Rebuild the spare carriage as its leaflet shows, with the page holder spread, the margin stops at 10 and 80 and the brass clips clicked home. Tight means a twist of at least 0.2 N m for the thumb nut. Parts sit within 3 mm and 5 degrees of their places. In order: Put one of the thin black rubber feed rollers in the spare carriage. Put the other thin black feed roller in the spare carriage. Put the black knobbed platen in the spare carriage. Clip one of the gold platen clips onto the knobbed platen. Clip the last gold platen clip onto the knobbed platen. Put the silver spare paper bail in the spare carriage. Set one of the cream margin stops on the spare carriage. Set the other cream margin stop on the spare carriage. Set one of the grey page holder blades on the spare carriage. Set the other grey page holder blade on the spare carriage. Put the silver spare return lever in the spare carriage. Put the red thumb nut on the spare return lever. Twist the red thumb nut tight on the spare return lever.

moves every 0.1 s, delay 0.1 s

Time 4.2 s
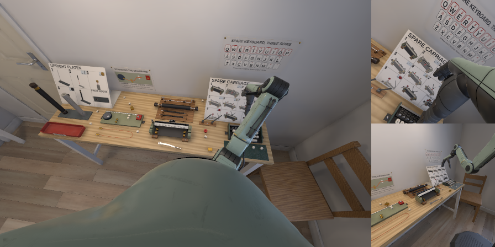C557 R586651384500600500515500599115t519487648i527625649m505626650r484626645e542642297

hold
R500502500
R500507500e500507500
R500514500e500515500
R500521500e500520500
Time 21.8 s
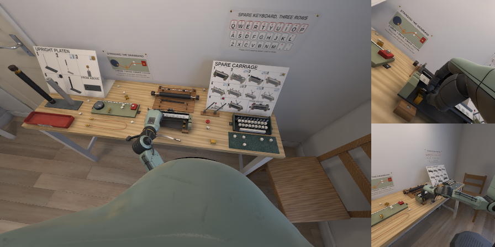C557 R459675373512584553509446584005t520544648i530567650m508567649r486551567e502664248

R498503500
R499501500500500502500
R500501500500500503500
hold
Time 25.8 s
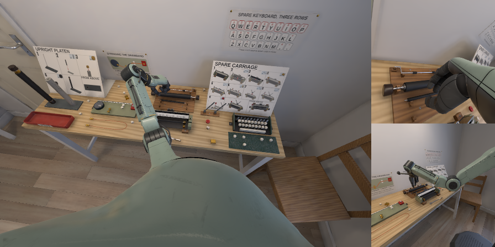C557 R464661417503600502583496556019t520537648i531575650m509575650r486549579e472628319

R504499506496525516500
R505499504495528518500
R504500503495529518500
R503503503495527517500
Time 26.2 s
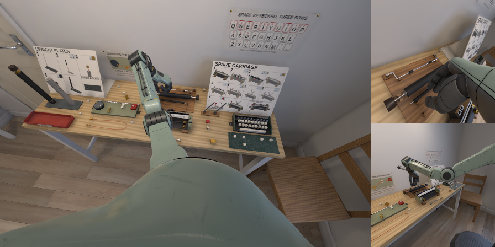C557 R464661419477597500596522517019t520537648i531575650m509575650r486549579e475615330

R503506502496522514500
R502513501498516511500
R501524500499511508500
R501524499500506504500
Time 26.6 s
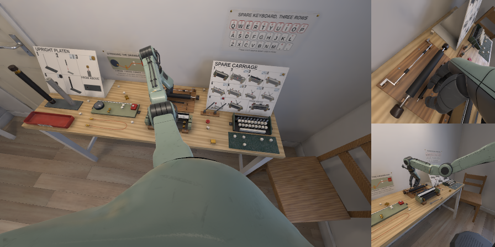C557 R464667420461592504591539490019t520537648i531575650m509575650r486549579e480611334

R501512499
R500502500
hold
R500499500500500501500
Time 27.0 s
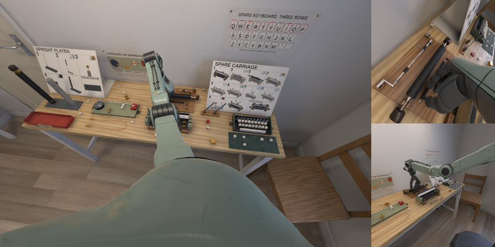C557 R464670420460592505591540489019t520537648i531575650m509575650r486549579e480613333

hold
hold
R499513500
R499525500500501499500
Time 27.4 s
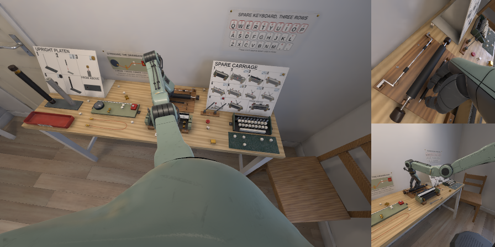C557 R464672420459591505590541489019t520537648i531575650m509575650r486549579e480613333

R500524500
R502516500
R507509499
R512504498
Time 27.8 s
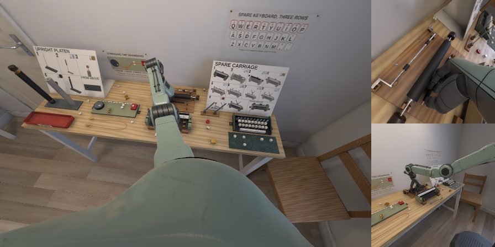C557 R465680420460592506591540488018t520537648i531574650m509574649r486549579e480613333

R516503497
R516503497i500503501m499503501
R513503494
R509502490i501505501m500504501
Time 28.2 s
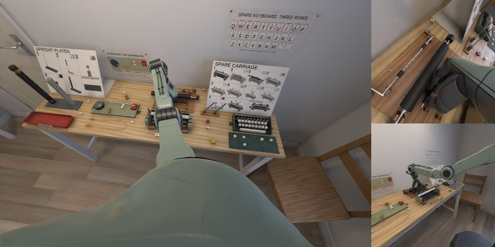C557 R471680418460591506591540488017t520537649i530572649m508574649r486549579e484618330

R504502485m500504501
R500503483i501507501m501502500
R496503483498500500500i500507502m500499500
R492504484i498506502
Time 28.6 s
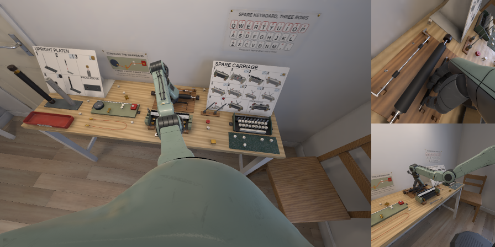C557 R471679415460591508591541490020t520537649i534575650m508577650r486549579e485624325

R485505486i496504501
R478507489i494501500
R473508491i492495499
R470505492i492489498
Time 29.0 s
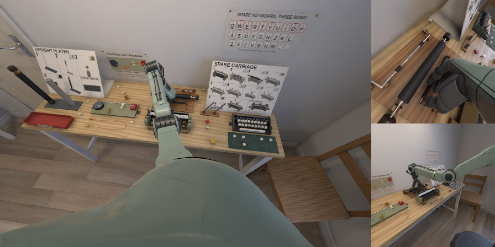C557 R464678416462592509591539490028t520537648i537592652m508575650r486549579e480622327

R475498491i491480497
R483490491i490473496
R490490490i489468494
Ri493476494
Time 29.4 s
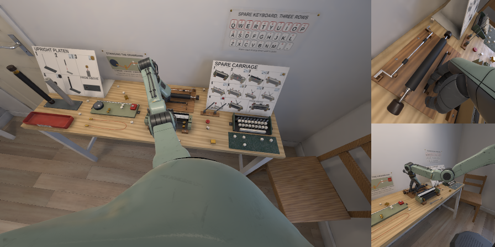C557 R458674413461592506591540490018t520537648i528572649m508575650r486549579e478620327

R503498499i501500500
R505501503i503507503
Ri503508503
Ri502504501
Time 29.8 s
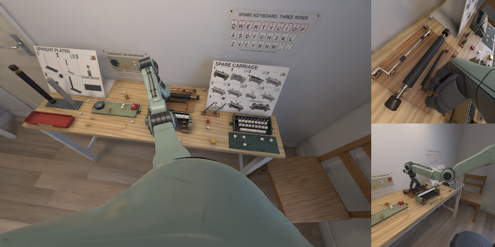C557 R459674413460591506591540488018t520537648i530573650m508575650r486549579e478619327

R504500501i501502500
R515503509
R521507514
R518509512
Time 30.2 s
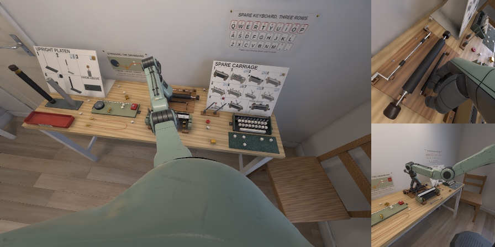C557 R464676417460591505591541488019t520537648i531575650m508575650r486549579e481617330

R512510507
R508509502500500500500
R507507500
R510504499
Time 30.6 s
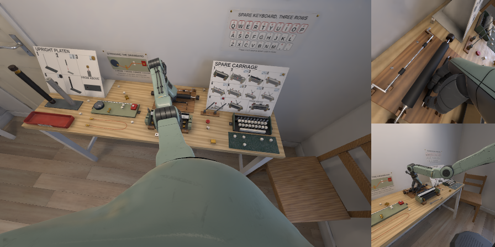C557 R469680419459591505590541488018t520537648i531574650m508575650r486549579e483616332

R511502496
R507502491
R502502487i500502501
R500501484i500503501m501502500
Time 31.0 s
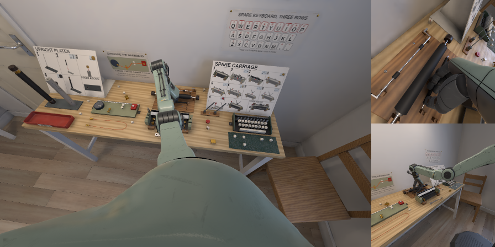C557 R472680417460591506590541488018t520537648i531573649m508574650r486549579e485619329

R496501486i500504501
R490502493
R484503498i500504501
R479504499
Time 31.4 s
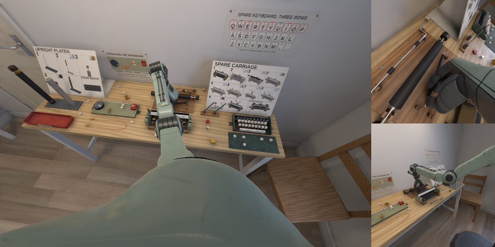C557 R469679413460591506591541488020t520537648i531577650m509576650r486549579e484625326

R476503500
R476500501i499501500m500500501
R482495502i499500500
R491485501
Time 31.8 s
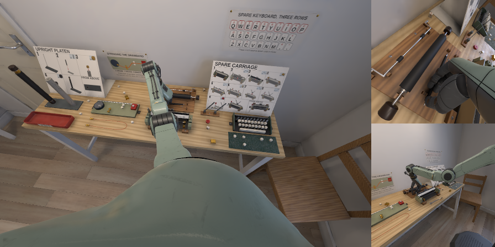C557 R460679414460591505591540488021t520537648i531577650m508576650r486549579e479621327

R497481500i500498500
R500489499
hold
hold
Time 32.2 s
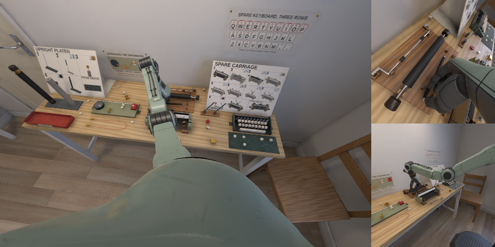C557 R459674414460591505591541488020t520537648i530576650m508576650r486549579e478619328

hold
R515502500
R530503499
R536505497
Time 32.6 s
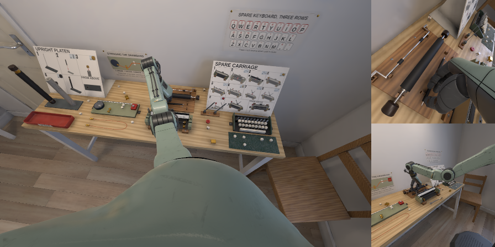C557 R466675413460591505591541488020t520537648i530575650m508576650r486549579e482621327

R535505498
R530507498
R523508498
R511511498
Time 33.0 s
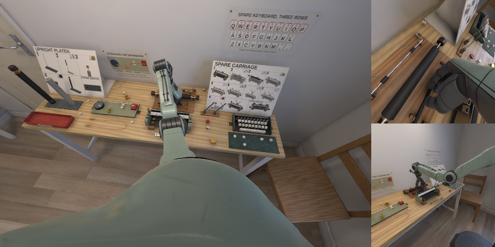C557 R479678412459591505590541488020t520537648i530575650m508576650r486549579e489626325

R500510500
R492506499
R486504498
R482504497
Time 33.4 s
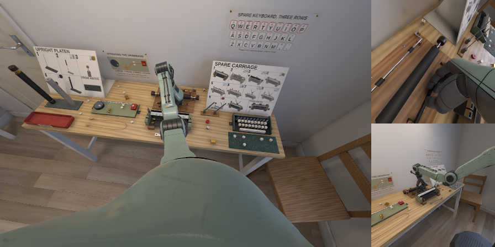C557 R477680412460591506591541488019t520537648i531575650m508575650r486549579e487627325

R481504497
R482503497
R482503497m500501500
R478503499i500499499
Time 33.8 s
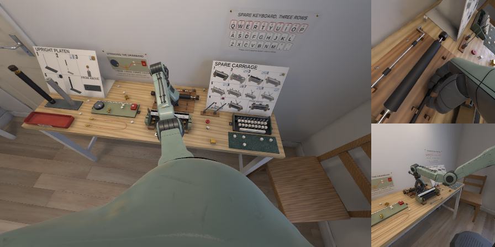C557 R470680412460592506591540488021t520537648i532578651m508575650r486549579e484626325

R474503500i499497499
R473501500i499495498
R475498499
R484489499i498495499
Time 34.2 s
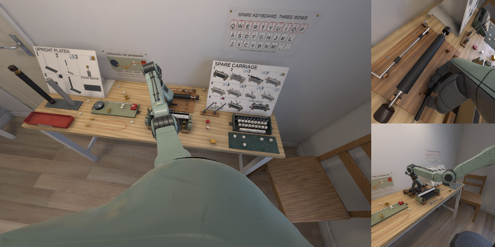C557 R461680412460592505591540488020t520537648i532577650m508574649r486549579e480623326

R495480501i498496499m500501501
R501485501i499499500
R501495500i500501501
Ri501502501
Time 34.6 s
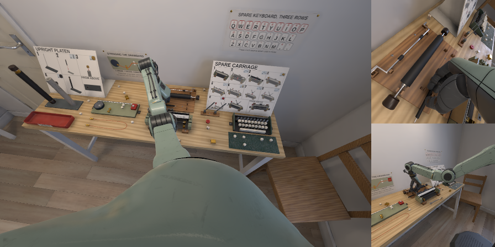C557 R459674412460591505591541488019t520537648i530574649m508576650r486549579e478621327

hold
R502501499
R512503496
R522507493
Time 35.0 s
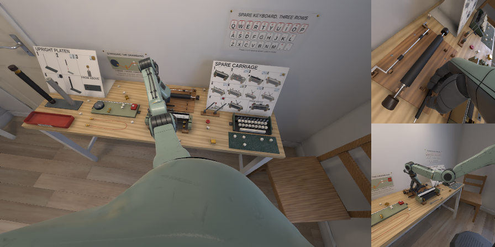C557 R461675411460591505591541488019t520537648i531575650m508575650r486549579e480622326

R519511493
R511512496
R502511500
R495508503
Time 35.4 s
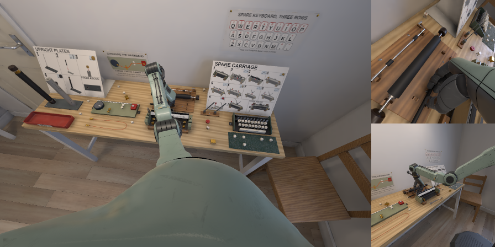C557 R466679410459591505590541488019t520537648i531575650m508575650r486549579e483627324

R490504505
R486503507
R483500507501499500500m501501501
R481497506
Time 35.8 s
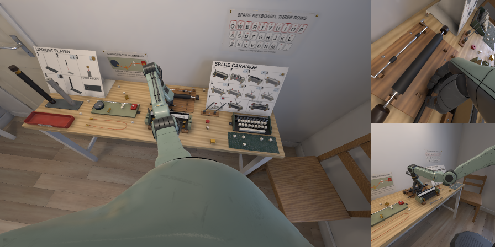C557 R461679412460592505591540488019t520537648i531575650m507575649r486549579e479623326

R487490504
R496482501m501500500
R501486499
Rm500500499
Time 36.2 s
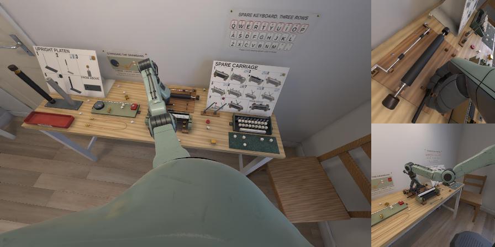C557 R458674412460591505591540489020t520537648i531575650m509576650r486549579e478621327

Rm499500500
hold
R499499500500498500500
R494498501500485496500
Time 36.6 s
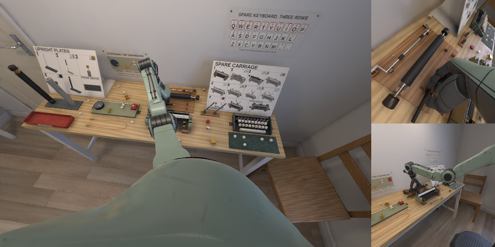C557 R458674412460591505591540490020t520537648i531575650m508576650r486549579e478621326

R489499503500472492500
R485500503502467491500
R484500502503466492500
R485499501504465492500
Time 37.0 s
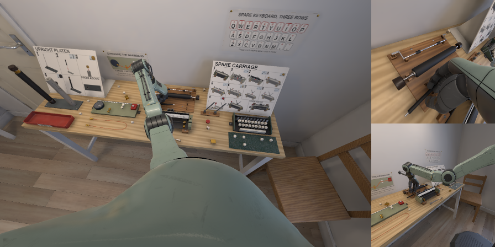C557 R453674412473596490589529535020t520537648i531575650m508576650r486549579e473622324

R486499501505466492500
R485500501506466493500
R485500500507466494500
R486500499508466495500
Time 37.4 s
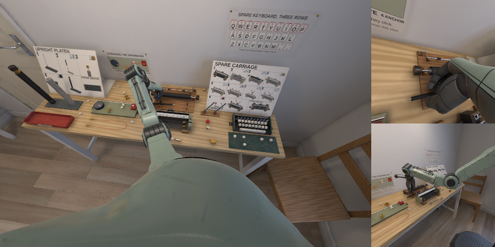C557 R447674413491599488561515578020t520537648i531575650m508576650r486549579e472630316

R487500499508466496500
R487500499509466497500
R488501499509468498500
R493501500505481499500
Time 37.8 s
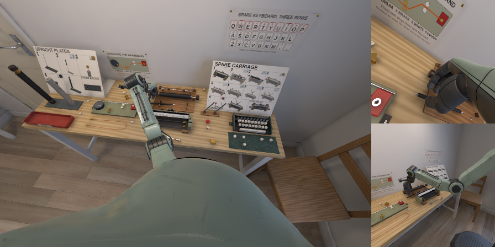C557 R442674413501600499514501599020t520537648i531575650m508576650r486549579e475640308

R498500500502494501500
R500500500
hold
hold
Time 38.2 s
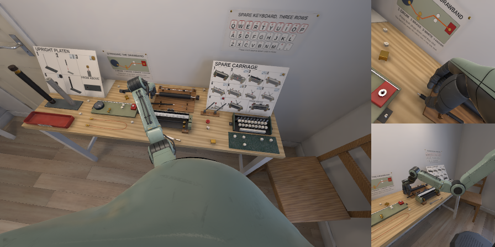C557 R441674413500600501509499600020t520537648i531575650m508576650r486549579e476641307

hold
R500511500499500500500
R501521500
R501522500
R500516500
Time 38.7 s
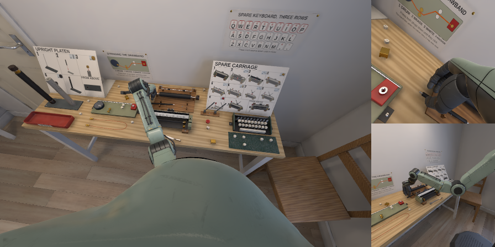C557 R442680413500600500509500600020t520537648i531575650m508576650r486549579e477642306

R500508500
hold
hold
Rt500501500i500498500m500498500
Rt500504500i500495500m500495500
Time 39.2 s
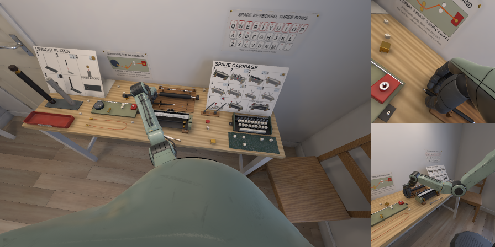C557 R441683413500600500509500600019t520537648i531575650m508575650r486549579e477642305

Rm500494500
Rt500504500i500495500m500494500
Rt500504500i500495500m500494500
Rt500504500i500495500m500494500
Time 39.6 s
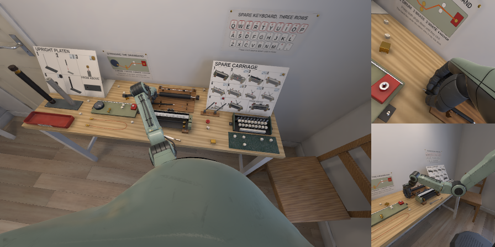C557 R441683413500600500509500600010t520541649i531570650m508569650r486549579e477642305

Rt500499500i500494500m500499499
Rt500506498i499497499m500497498r500500499
Rt501514495i498495497m500494496r500500496
Rt502522493i498494497m499491496
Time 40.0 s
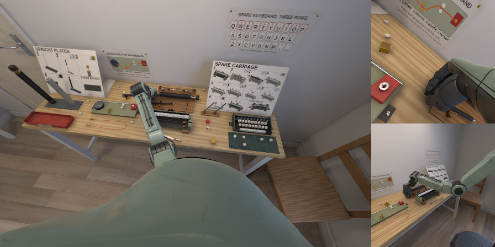C557 R441683413500600500509500600008t520540649i531565651m508568650r486549579e477642305

Rt502520494i498493497m499491496r500500496
Rt502513496i499495498m499493497r500500497
Rt501512496r500500497
Ri499494498r500501497
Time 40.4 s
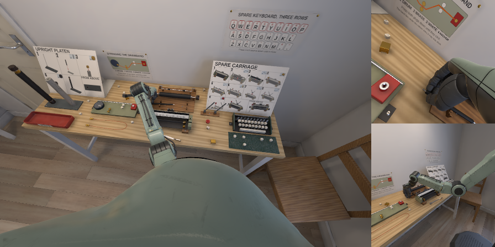C557 R441683413500600500509500600005t520543648i530567650m508567650r487549574e477642305

Rr500501497
R500498500
R500485500r500501497
R500469500
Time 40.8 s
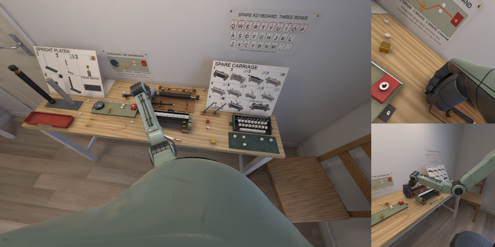C557 R441683413500600500509500600006t520543648i531567650m508567650r486550571e477642305

R500457499t501513496i499493498r500501497
R501453496501500500500r500501498
R505457486503501499500t502515495i499492497m500492496
R509465474505501499500t502517494m500491496
